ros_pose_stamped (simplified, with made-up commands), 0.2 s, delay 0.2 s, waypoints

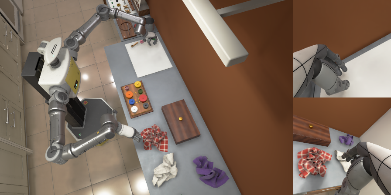R 577 -457 1116, 0 0 -100, 97 -26 0, 104, tips 9 -10 133, 25 112 135, 7 113 135, -11 113 131. L 720 448 962, 0 -1 -100, -89 -45 0, 21, tips 16 -32 134, 26 -70 135, 6 -69 135, -11 -44 71. Base. Camera 723 -833 2366, -3 46 -89, 100 1 -3
right_pose: {position: {x: 0.5767, y: -0.4570, z: 1.1164}, orientation: {x: 0.793, y: 0.609, z: -0.001, w: 0.000}}
right_gripper: {position: 0.1037}
right_thumb: {thumb_x: 0.0088, thumb_y: -0.0100, thumb_z: 0.1331}
right_index: {index_x: 0.0249, index_y: 0.1122, index_z: 0.1349}
right_middle: {middle_x: 0.0065, middle_y: 0.1127, middle_z: 0.1353}
right_ring: {ring_x: -0.0114, ring_y: 0.1131, ring_z: 0.1313}
left_pose: {position: {x: 0.7201, y: 0.4483, z: 0.9623}, orientation: {x: 0.851, y: -0.526, z: 0.004, w: 0.003}}
left_gripper: {position: 0.0207}
left_thumb: {thumb_x: 0.0156, thumb_y: -0.0322, thumb_z: 0.1338}
left_index: {index_x: 0.0256, index_y: -0.0695, index_z: 0.1354}
left_middle: {middle_x: 0.0063, middle_y: -0.0686, middle_z: 0.1350}
left_ring: {ring_x: -0.0107, ring_y: -0.0436, ring_z: 0.0714}
base: {forward: 0.0000, left: 0.0000, turn_left: 0.000}

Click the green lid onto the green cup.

right_pose: {position: {x: 0.5768, y: -0.4573, z: 1.1162}, orientation: {x: 0.792, y: 0.611, z: -0.001, w: 0.001}}
left_pose: {position: {x: 0.7290, y: 0.5459, z: 0.9613}, orientation: {x: 0.861, y: -0.508, z: 0.004, w: 0.000}}
left_gripper: {position: 0.0216}
left_thumb: {thumb_x: 0.0158, thumb_y: -0.0318, thumb_z: 0.1339}
left_index: {index_x: 0.0256, index_y: -0.0691, index_z: 0.1347}
left_middle: {middle_x: 0.0063, middle_y: -0.0687, middle_z: 0.1350}
left_ring: {ring_x: -0.0106, ring_y: -0.0435, ring_z: 0.0710}
base: {forward: 0.0000, left: 0.0000, turn_left: 0.001}
